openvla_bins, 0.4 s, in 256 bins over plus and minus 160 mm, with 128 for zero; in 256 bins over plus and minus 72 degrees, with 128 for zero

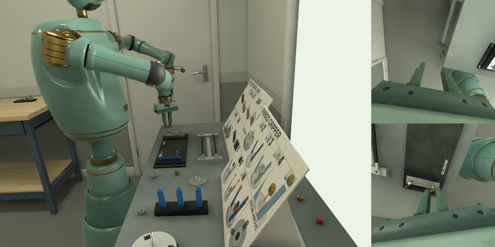R -89 8 1295, 8 94 33, -90 21 -37, 15. L -88 -177 1536, 8 94 33, -4 34 -94, 40. Base. Camera 508, -8 -94 -33

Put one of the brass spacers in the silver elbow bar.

129 136 131 128 128 128 0 128 128 128 128 128 128 93 128 128 128
